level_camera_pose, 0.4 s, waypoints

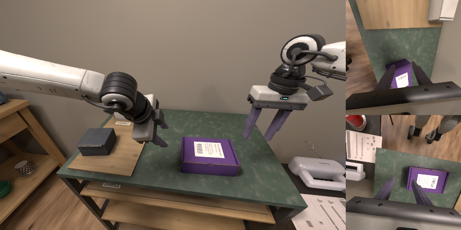R 283 302 318, -1 100 1, -99 -1 10, 60. L -32 332 348, 28 86 42, 2 -44 90, 60. Base. Camera 1376, 0 57 82, 100 0 0
R571576329499600501401499510060 L492583337528586542502456590060 B500500500

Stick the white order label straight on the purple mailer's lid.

R573575329499600500401499510060 L487580339535590526503471596060
